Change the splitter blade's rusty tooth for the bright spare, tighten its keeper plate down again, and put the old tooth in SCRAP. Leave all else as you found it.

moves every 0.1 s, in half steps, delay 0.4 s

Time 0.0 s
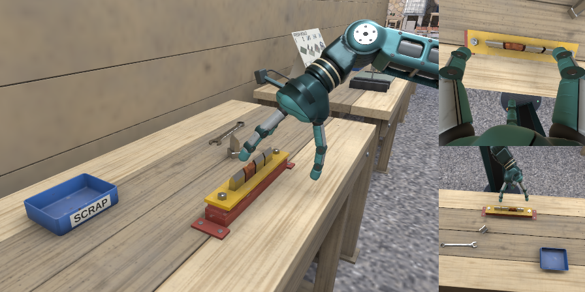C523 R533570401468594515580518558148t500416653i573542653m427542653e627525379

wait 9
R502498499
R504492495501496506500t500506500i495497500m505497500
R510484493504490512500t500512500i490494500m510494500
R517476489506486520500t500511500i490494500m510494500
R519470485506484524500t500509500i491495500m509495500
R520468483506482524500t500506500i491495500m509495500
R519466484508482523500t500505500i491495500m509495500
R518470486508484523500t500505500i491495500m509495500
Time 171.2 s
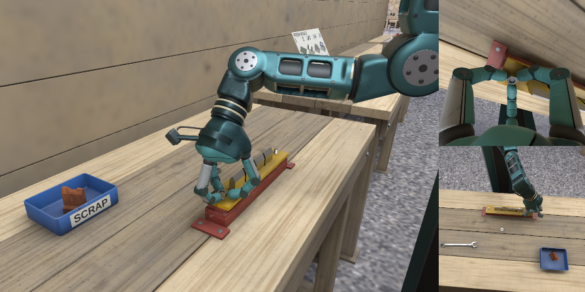C523 R507588387500600501553499585021t500481636i516509636m484509636e581524384

R500498500500544500500t500502499i496498498m503498498
R500498500500588500500t500502500i497498499m503498499
R500500500500606500500t500502499
R500500500502608499500i496498498m504498498
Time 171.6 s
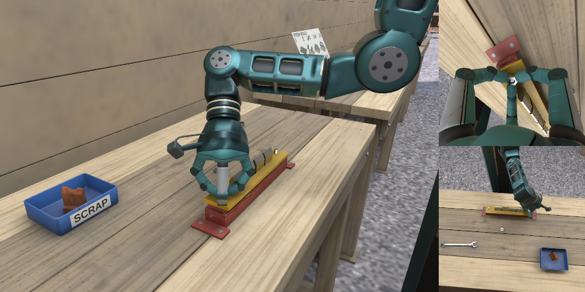C523 R506588387500600500501500600013t500485635i513508635m487507635e570523387

R500500500502608499500
R500500500501596502500t500501499i498499498m502499498
R499500498500560504500t500501500i499500500m501500500
R499500498499514503500t500499500i501500500m499500500
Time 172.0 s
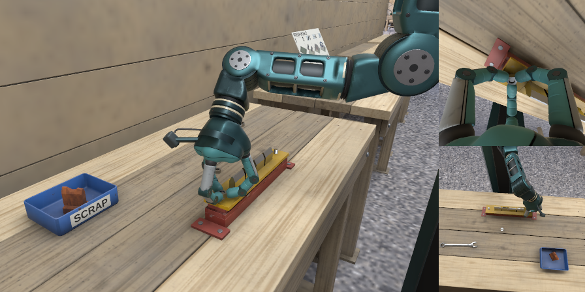C523 R506588387501600500558499581013t500485635i513508636m487507636e578524385

R502500499500458500500t500498500i501501500m499501500
R500500500499416498500t500497500i502501500m498501500
R500500500499398498500t500497500i502501500m497502500
R498500501500394500500t500501500i499500500m500500501
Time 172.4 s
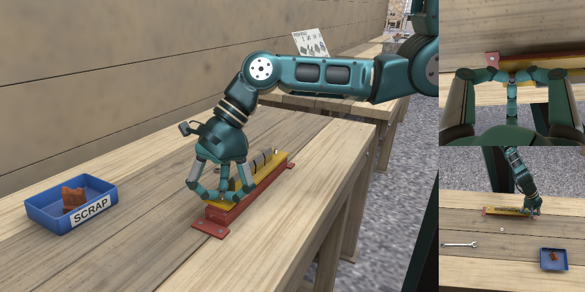C523 R506588387500600500592500538014t500485636i514508636m487508636e587524383

R498500501500392500500t500503499i496498498m504498498
R498500501497400499500t500506498i493496497m507496497
R499498498497436499500i493496496m507496496
R499498498500482500500
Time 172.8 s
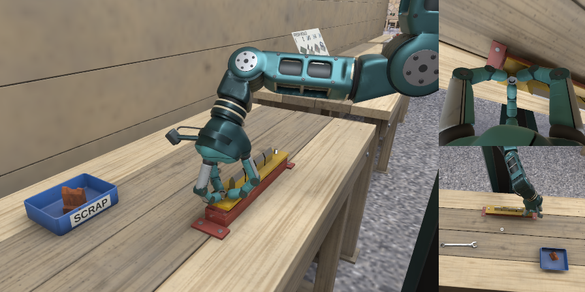C523 R507588387501600501555499583020t500481636i516509636m485509636e581524384

R500500500502540499500t500504498
R500500500500584500500t500503498
R502500499500604500500
R502500499500608500500i496498498
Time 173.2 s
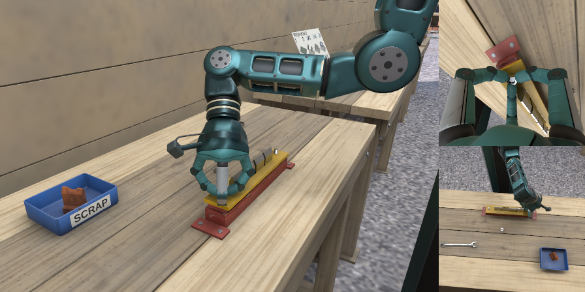C523 R506588387500600500501500600013t500485635i513507635m487507635e570523387

R500500500501608502500t500502499m504498498
R500498500501600502500i498499499m502499499
R499498498501564502500t500501500i499500500m501499500
R499500498501520502500t500499500i501500500m500500499
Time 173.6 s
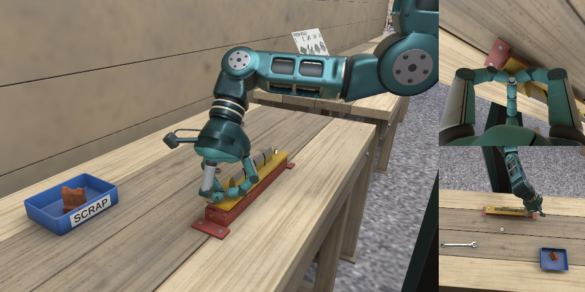C523 R506588387501600500557499582013t500485635i513507635m488507635e578524385

R500500500500464500500m499501499
R500500500499420498500t500498499i501501499m498501499
R500500500500398500500t500497499i502501499m498501500
R500500500500392500500t500500501i501500501m499501502
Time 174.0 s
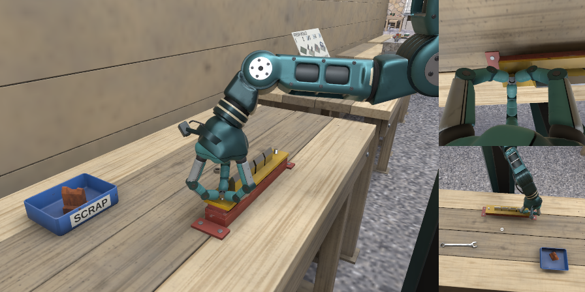C523 R506588387500600500592500538014t500485636i514508636m487508636e587524383

R500500500500392500500t500503500i497498499m502499499
R498500501499398498500t500505499i494496498m505497498
R499500498497432499500t500505498i493496496m507496496
R499500498499476498500t500504498m505497497
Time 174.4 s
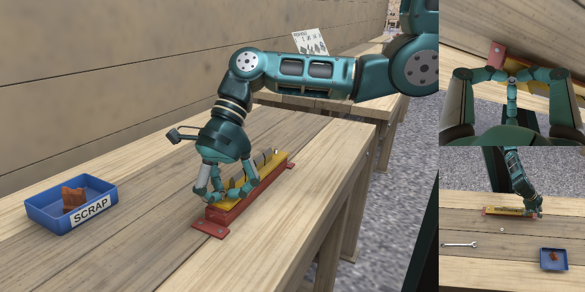C523 R507588387500600501557499582019t500482635i516509635m485509635e581524384

R500500500500534500500i496497498
R500500500500582500500t500502499i497498498m503498498
R502500499500604500500i498499499m503498499
R502500499500608500500i497498499
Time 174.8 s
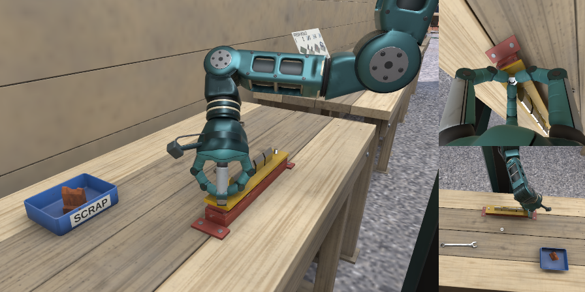C523 R506588387500600500501500600013t500485635i513507635m487507635e570523387

R500500500503608501500
R500500500501602502500t500501499i497498498
R500500500501568502500i499500499m501499499
R500500500501524502500t500499500i501500500m499500500
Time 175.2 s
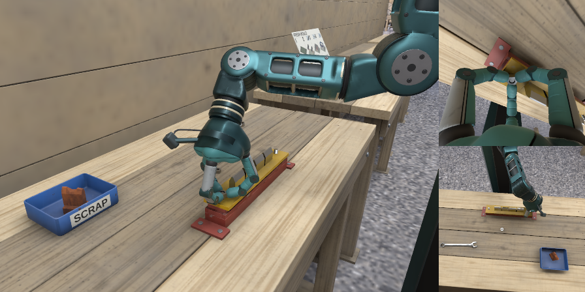C523 R506588387501600500555500583013t500485635i513508635m487507635e577524385

R502500499500468500500t500499500i501501500m499501500
R502500499500422500500t500498500i502501500m498501500
R500500500500400500500t500498500i502501500m497501500
R498500501500394500500t500500501i500500501m501500501
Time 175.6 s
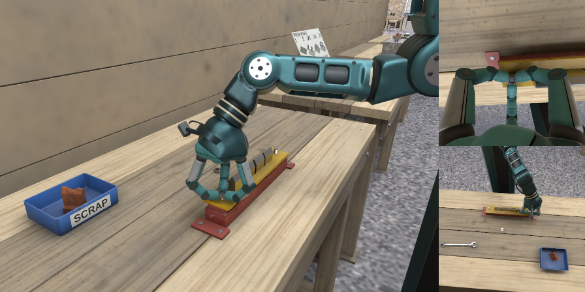C523 R506588387501600500592499538014t500485636i513508636m487508636e587524383

R498500501499392498500t500503499i497498499m502499499
R497500499497396499500t500505498i494497497m505497497
R499500498497428499500t500505497i493496495m507496496
R500500500500466500500m506497497
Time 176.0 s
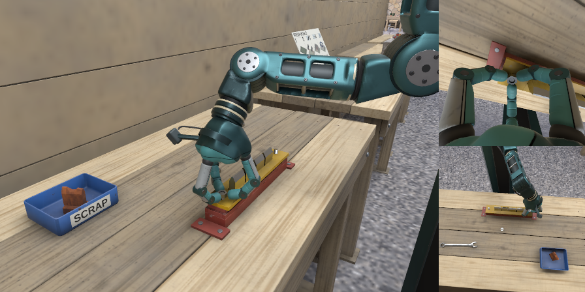C523 R507588387500600501558499581019t500482636i516509636m485509636e582524384

R500498500500490500500t500503498i495497497
hold
hold
R500500500502544499500t500502499i496498498m504498498
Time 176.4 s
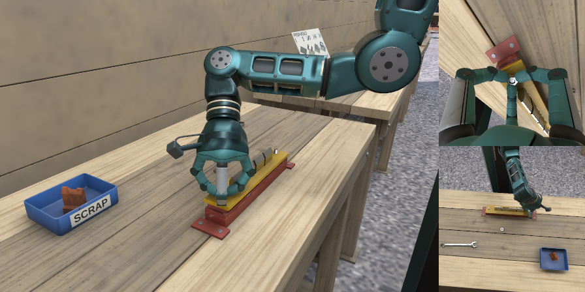C523 R506589387500600500500500600013t500485635i513508635m487507635e570523387

R500500500502588499500
R500498500500606500500i497499498m503498498
R502500499501608502500t500501500i498499499
R502500499501606502500m502499498
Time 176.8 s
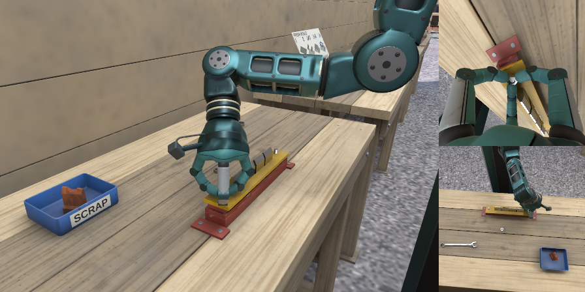C523 R506588387500600500501500600013t500486635i513507635m487507635e569523387

R500500500501600502500i499499499m501499499
R500500500501568502500t500500499i499500500m501500500
R500500500501524502500i500500499m500500501
R502500499500468500500t500499500i501500500m499501500
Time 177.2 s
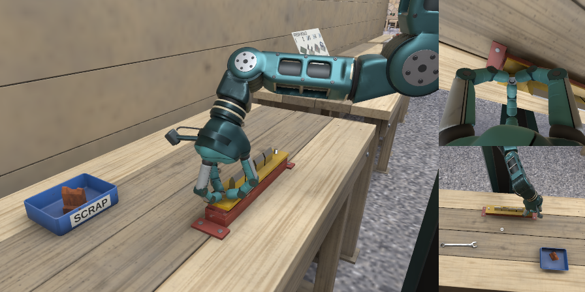C523 R506588387501600500571499571014t500485636i513508636m487507635e580524384

R502500499499424498500t500498500i502501500m498501500
R500500500499400498500t500497500i502501500
R498500501500392500500t500500501i500500501m501500501
R498500501498392501500t500503500i497498499m503498499
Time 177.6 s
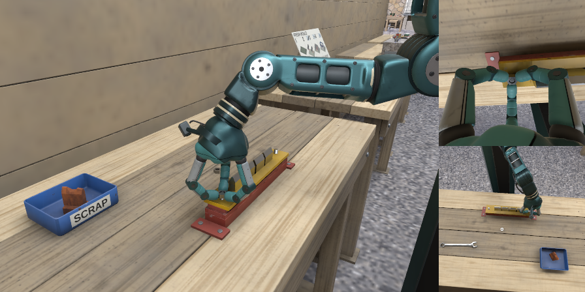C523 R506588387500600500591500541015t500484636i514508636m486508636e587524383

R500500500497398499500t500505498i494497497m505497497
R500500500499428498500t500505496i493496495m507496495
Rt500504497m505497496
R500498500500528500500t500504498i495497497m505497497
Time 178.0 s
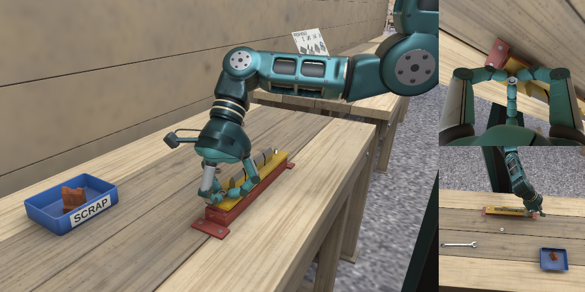C523 R506588387500600501541499591019t500482636i516509637m485509636e578524385

R500498500500578500500
R500498500500602500500
R500498500501608502500t500503499m504498498
R500500500503608501500t500502499i497498498m503498498
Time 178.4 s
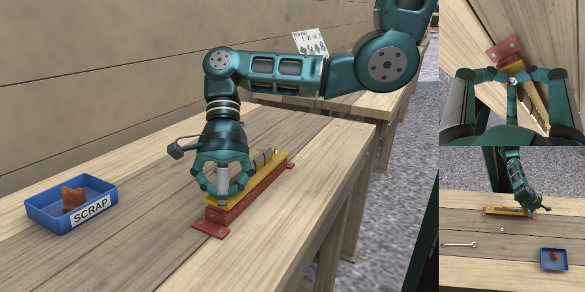C523 R506589387501600500503500600013t500485635i513508635m487507635e570523387

R500500500501604502500i498499499m502499499
R500498500499572503500t500501500i499499500m501499500
Rt500499500i501500500m500500499
R500500500500474500500m499500499
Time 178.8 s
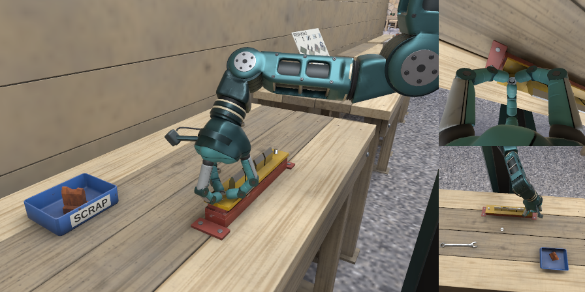C523 R506589387501600500569499572013t500485636i513508635m488507635e580524384

R500502500502426499500t500498499i502501499m499501499
R500502500500400500500t500498499i502501499m498501500
R500500500499392498500t500500501i499500501m499501502
R498498501499392498500t500502500i498499500m501499500
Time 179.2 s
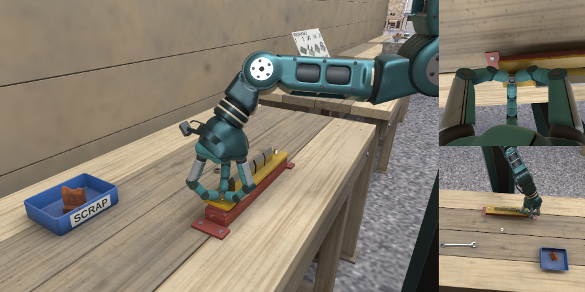C523 R506588387500600500592500540015t500484636i514508636m487508636e587524383

R497498499498396501500t500505499i495497498m504497498
R499500498498424501500t500506497i493496496m507496496
R500500500499464498500
R500500500501524497500
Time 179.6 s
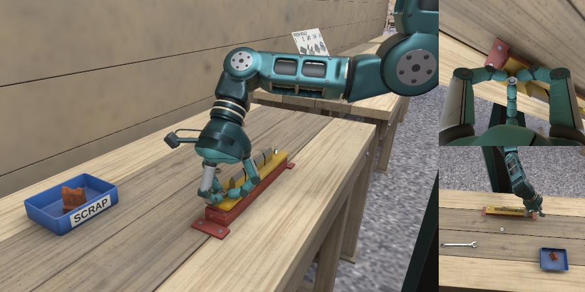C523 R506589387501600501543499590019t500483636i515509636m485509636e579524385

R500500500502574499500t500502499i497498498m503498498
R502500499500602500500t500501499i499499499m502499499
R502500499501608502500t500501500
R502500499501608502500
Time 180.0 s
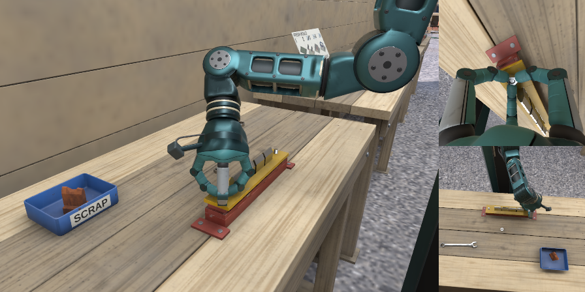C523 R506589387500600500502500600013t500486636i513507635m487507635e570523387

R500500500501606502500i498499499
R500500500499576503500t500501500i499500500m501500500
R500500500501534502500t500500499i501500500m499500500
R502500499500480500500t500499500
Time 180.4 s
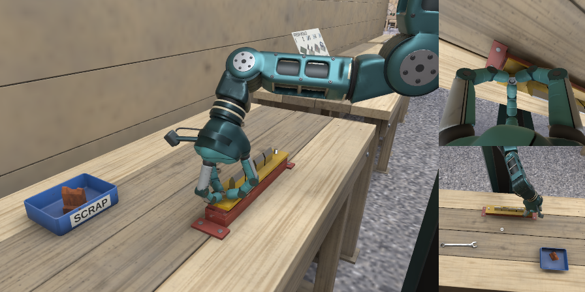C523 R506589387501600501567499574014t500485636i514508635m487508636e580524384

R502500499500430500500t500498500i502501500m498501500
R500500500500402500500t500497500i502501500m498501500
R498500501500394500500t500501500i501500501m500500501
R498500501500392500500t500503499i498499499m502499499
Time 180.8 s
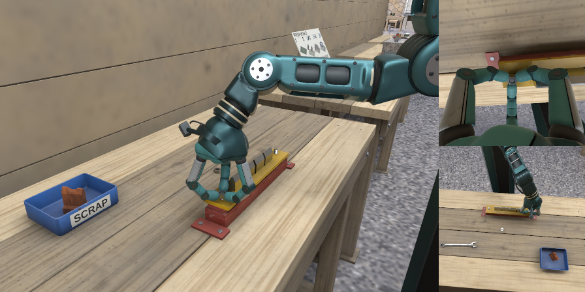C523 R506588387501600500592499539015t500485636i514508636m486508636e587524383

R498500501500392500500t500505498i495497497m505497497
R500500500499420498500t500505497i493496496m507496496
R500500500499460498500
R500498500499518498500t500504498
